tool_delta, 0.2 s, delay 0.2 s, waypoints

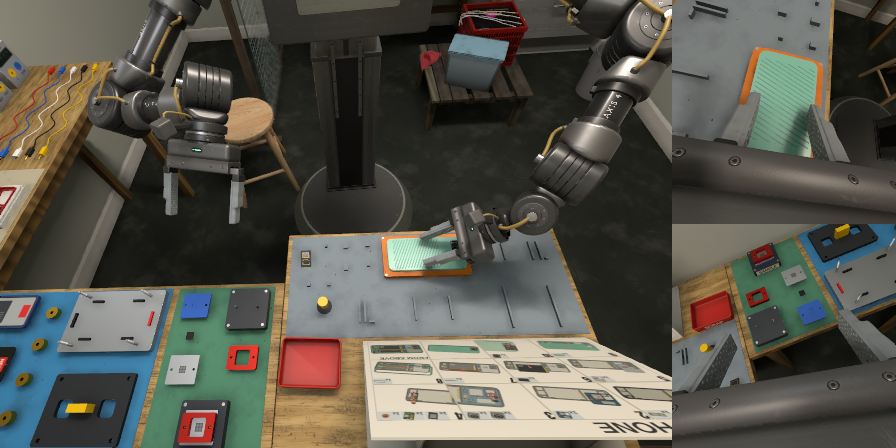R -266 469 318, -15 64 -75, -98 -1 19, 110. L 156 636 317, -76 64 0, 0 0 100, 50. Camera 675, -5 85 52, 100 6 0

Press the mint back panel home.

R501500500 L500500500500500500500
